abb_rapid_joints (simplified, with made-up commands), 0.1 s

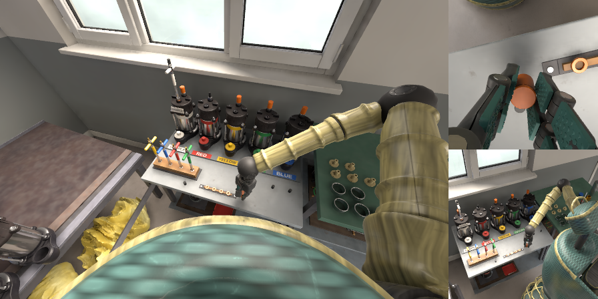R joints 97 33 49 130 -111 -59 -34, 479 -82 64, 0 0 -100, 72 70 0, 22. Torso joints 660. Base. Camera 127 2 824, 64 2 -77, 3 -100 0
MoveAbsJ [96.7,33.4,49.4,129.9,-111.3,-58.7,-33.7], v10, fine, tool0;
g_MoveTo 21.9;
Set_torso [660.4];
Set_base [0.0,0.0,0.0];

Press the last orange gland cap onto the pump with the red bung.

MoveAbsJ [101.0,33.5,52.1,130.0,-104.2,-60.1,-34.0], v300, fine, tool0;
g_MoveTo 12.3;
Set_torso [659.3];
